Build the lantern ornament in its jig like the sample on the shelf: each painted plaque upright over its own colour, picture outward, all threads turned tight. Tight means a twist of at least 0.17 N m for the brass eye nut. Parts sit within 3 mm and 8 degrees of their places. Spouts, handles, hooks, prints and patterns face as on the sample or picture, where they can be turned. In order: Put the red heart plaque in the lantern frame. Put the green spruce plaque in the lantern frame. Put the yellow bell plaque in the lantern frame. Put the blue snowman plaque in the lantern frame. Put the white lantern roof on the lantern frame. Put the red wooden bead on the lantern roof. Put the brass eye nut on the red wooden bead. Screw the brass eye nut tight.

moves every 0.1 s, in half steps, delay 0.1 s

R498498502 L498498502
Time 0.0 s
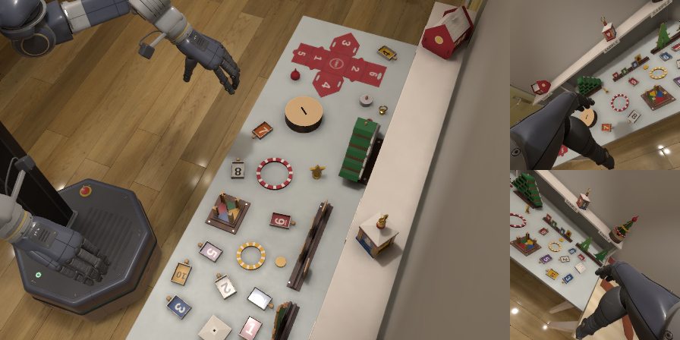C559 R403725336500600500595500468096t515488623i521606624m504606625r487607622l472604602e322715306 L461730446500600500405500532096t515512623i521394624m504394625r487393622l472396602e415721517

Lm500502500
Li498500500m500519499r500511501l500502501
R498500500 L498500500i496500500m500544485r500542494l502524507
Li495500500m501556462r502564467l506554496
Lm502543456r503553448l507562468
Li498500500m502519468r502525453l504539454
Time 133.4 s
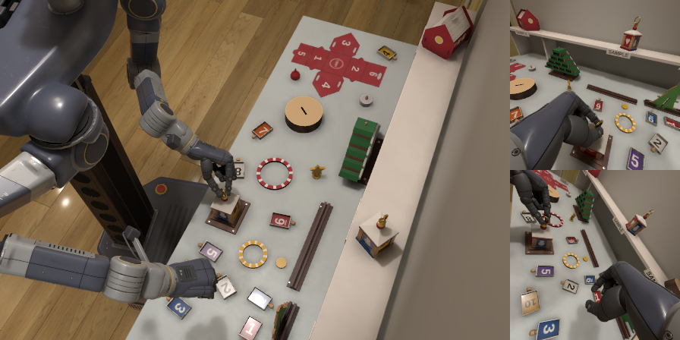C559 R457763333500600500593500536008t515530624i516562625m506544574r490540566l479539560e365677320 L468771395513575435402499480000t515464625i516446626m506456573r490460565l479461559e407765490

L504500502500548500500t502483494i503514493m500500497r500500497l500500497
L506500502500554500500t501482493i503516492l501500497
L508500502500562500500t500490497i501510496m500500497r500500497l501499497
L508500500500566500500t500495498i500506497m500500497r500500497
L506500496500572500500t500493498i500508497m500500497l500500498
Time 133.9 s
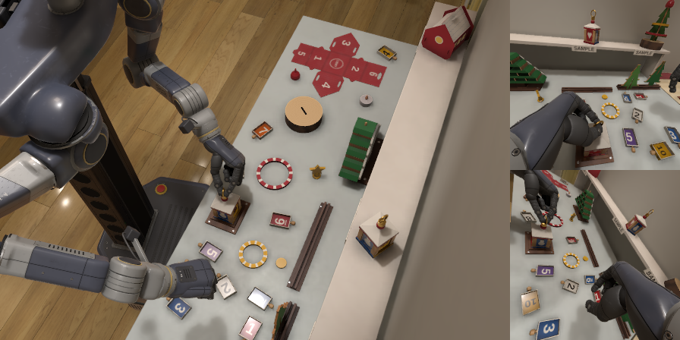C559 R457763333500600500593500536008t515530624i516562625m506544574r490540566l479539560e365677320 L468772395479575437405499530000t516460624i517447625m506456571r490460563l479460556e409765492

L504500494500578500500t501490496i502510496m500500497r500500497l500500498
L504500494498586500500t501488496i502512496m500500497l500500498
L504500494498590500500t501487495i502514494m500500497r500499497l500499498
L504500492500590500500t501485494i502515493m500500497l500499498
L500500492500590500500t502484494i503516493m500500497l500499498
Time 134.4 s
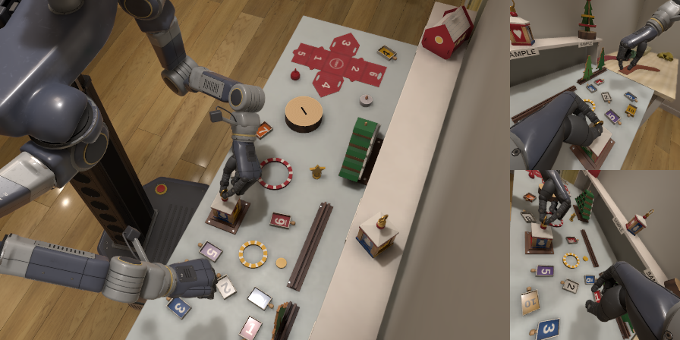C559 R457763333500600500593500536008t515530624i516562625m506544574r490540566l479539560e365677320 L469772394442575468452500587000t515460624i517448625m506456566r491460559l479460553e440766486

L498500492500590500500m500499498r499499498
L496500492500588500500m500499498l500499499
L496498492500580500500
L496498494500570500500
L494498496500550500500r500498499
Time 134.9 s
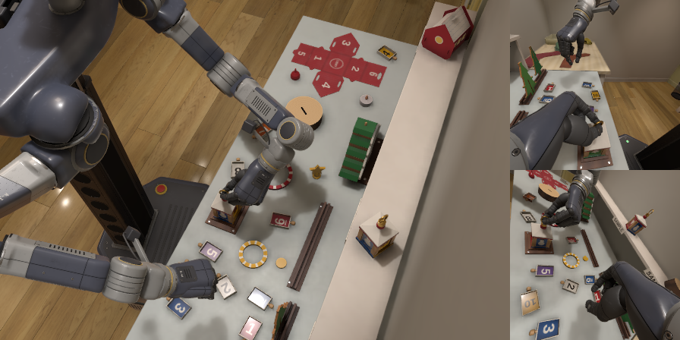C559 R457763333500600500593500536008t515530624i516562625m506544574r490540566l479539560e365677321 L469771393437574521532500595000t515460624i517447625m506455563r490458556l478458551e472750470

L496498498500530500500
Lt501487495i502513494
L498500504500502498500t500493497i501508496
Lt500495498i501506497
hold
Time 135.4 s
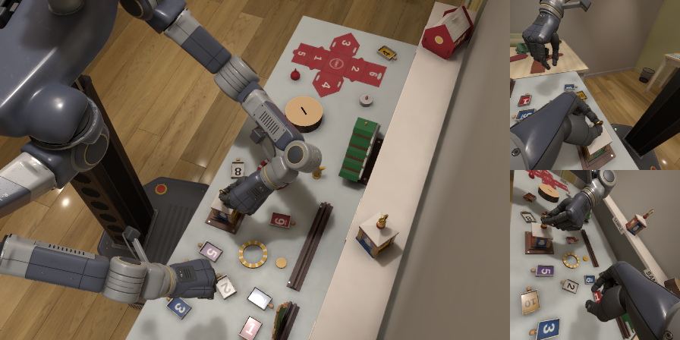C559 R457763333500600500593500536008t515530624i516562625m506544574r490540566l479539560e365677321 L468771393445574537556500583000t515460624i516447625m506455562r490457556l478458551e477742461

hold
Lt501494498
hold
hold
hold
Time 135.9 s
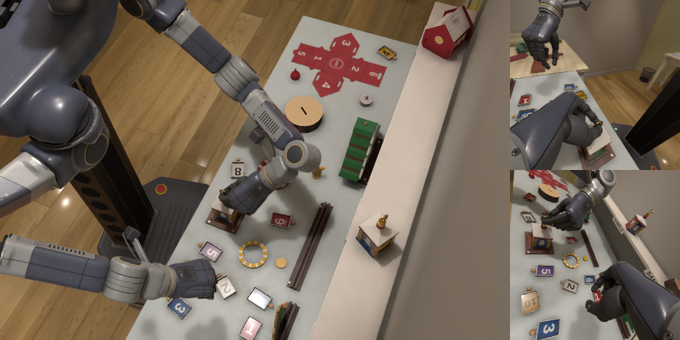C559 R457763333500600500593500536008t515530624i516562625m506544574r490540566l479539560e365677321 L468771393445575537555499583000t515461624i517447625m506455562r490457556l478458551e477742461

Lt501495498i501506498m500500501r500500501
Lt501501500i500499500m500500502r500501502l500501501
Lt500510501i499489501m500501507r500502506l501502505
Lt500515501i499483501
Lt499514501r500501504l500501504
Lt500508500m500500502r500500502
Li499497500m500500502r500500502l500500502
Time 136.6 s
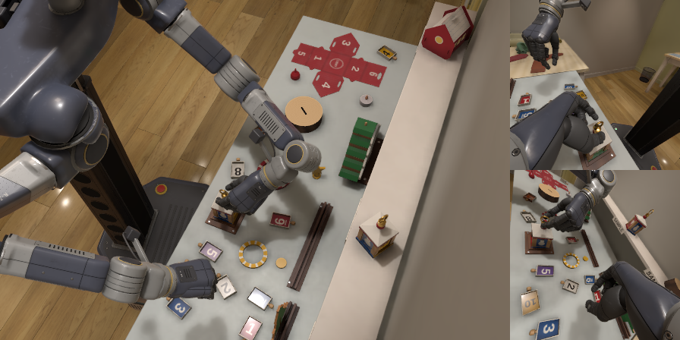C559 R457763333500600500593500536008t515530624i516562625m506544574r490540566l479539560e365677321 L468771393445575537555499583016t515474625i516432626m506456569r490459562l478460556e477742461

Lm500500502r500500502
Lm500500502r500500502
Lm500500502r500500502l500500502
L498498502498498500500m500500502
L500498504498486500500r500501501e499510520
L500500506500468500500m500500502r500501501l501501501
L501502510500444500500
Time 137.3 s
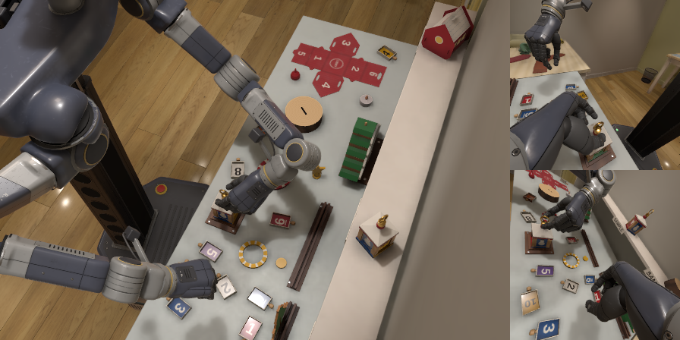C559 R457763333500600500593500536008t515530624i516562625m506544574r490540566l479539560e365677321 L468771393443575534552500586018t515476624i515430626m506456573r490459565l478460559e476743463

L503502514500424500500
L501500516500410500500
L497498514500402500500
L495496512500398500500
L493496510500400500500
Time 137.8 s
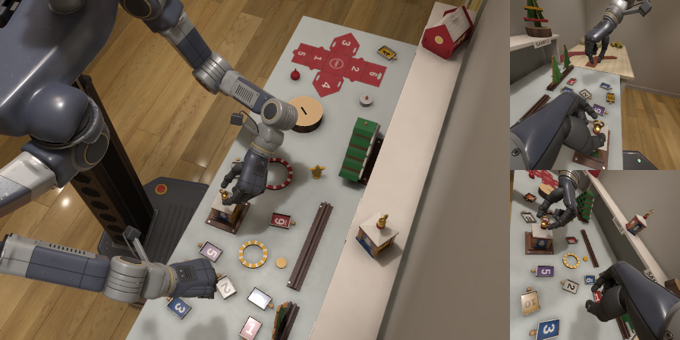C559 R457763333500600500593500536008t515530624i516562625m506544574r490540566l479539560e365677321 L469772394435575488481499598018t515476624i515430626m507456574r490460566l479461560e455762483

L491498511500404500500
L491500511500410500500
L491500509500420500500
L490500507500430498500
L488500505500436498500t500497500i500504500e437486514
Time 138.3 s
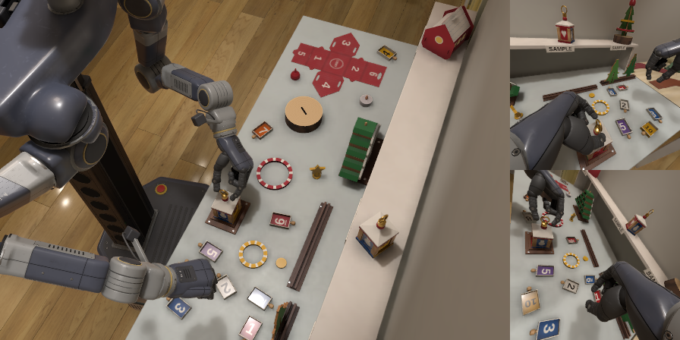C559 R457763333500600501593500536008t515530624i516562625m506544574r490540566l479539560e365677320 L469771395468574441412499547018t515476624i515430626m507456574r490460566l479461560e414766490

L486500503500438500500t500495500i500506500e456490505
L488500501500438500500e482496495
L490500499502438500500t500496500i500506500e521506489
L494500500500444498500t500496500i501506500e555514483
L498500504500454498500i501506500e532510474
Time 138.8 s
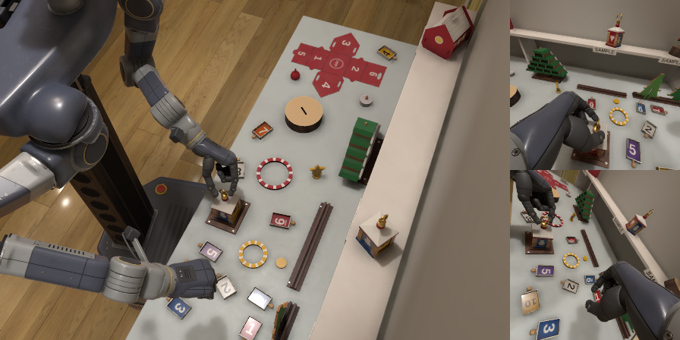C559 R457763333500600500593500536008t515530624i516562625m506544574r490540566l479539560e365677320 L467771395507575434401499489010t515471624i515435626m507456574r490460566l479461560e406765491

L496502504500460500500t500496500i501507500e469494458
L494500500500462500500t500496500i501506500
L492496498500466500500t500496500i501506500
L494496498500468498500t500499499
L496498500498474498500t500493497i501509496m500500499r500500499l500500499e474486464
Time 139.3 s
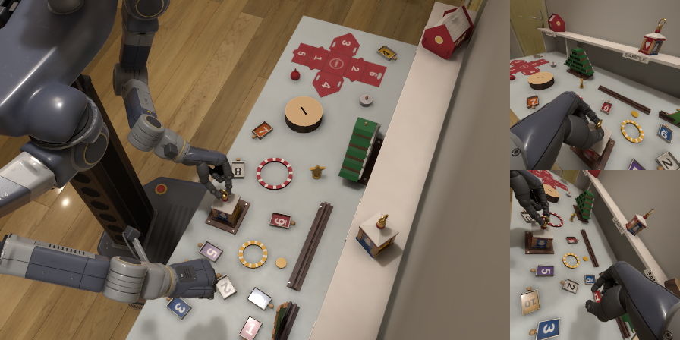C559 R457763333500600500593500536008t515530624i516562625m506544574r490540566l479539560e365677320 L467771395532575442413500451002t515467625i516443626m507456574r490460566l479461560e399762479

L498498500498488500500t501486495i502515493m500500497r500500497l500500497
L500500502500500500500t502482494i503516492l501500497
L500500504500512500500t501486495m500500497r500500497
L500500504500522500500m500500497r500500497l501499497
L502500504500528500500t499503501i497496501m500500503r500500503l500500502e549522543
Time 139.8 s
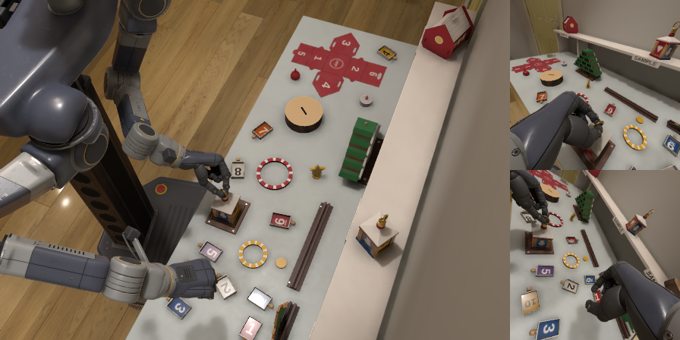C559 R457763333500600500593500536008t515530624i516562625m506544574r490540566l479539560e365677321 L467771395537574445417500444000t516461622i520451624m507456571r490460563l479461557e397761476

L504502504500530500500t499498500i497501499m500501502r500500502l500500501
L504502504500530500500t500494498i498506497m500500498r500499499l500499499
L502498504500530500500m500500497r500500497l500500497e557512541
L502498502500534502500t500496499i500504499m500500497r500500497l501500498e510500533
L502500502500540502500i500503499m500500497r500500497l500499498e461490522
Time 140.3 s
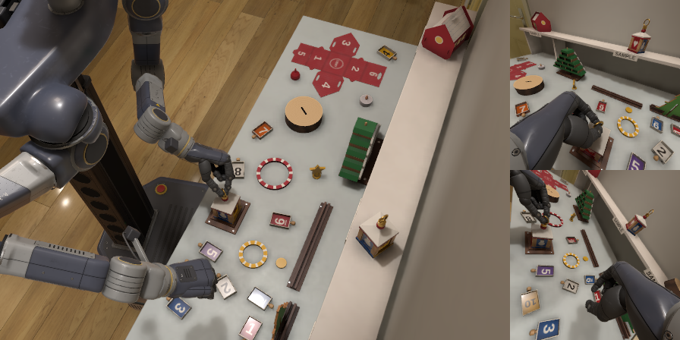C559 R457763333500600500593500536008t515530624i516562625m506544574r490540566l479539560e365677320 L468771395521574437405500469000t515461623i517450623m507456570r490459562l479460556e412766488

L502502504500542500500l500499498
L504502504500542498500t501495498i501505498m500500497r500500497
L506502502500548500500t501493498i501507498m500500497r500499498l500499498
L508502502502556500500t501491497i501508497m500500497l500499498
L508502500500562500500t500504502i499497502m500500506r500500506l500501505
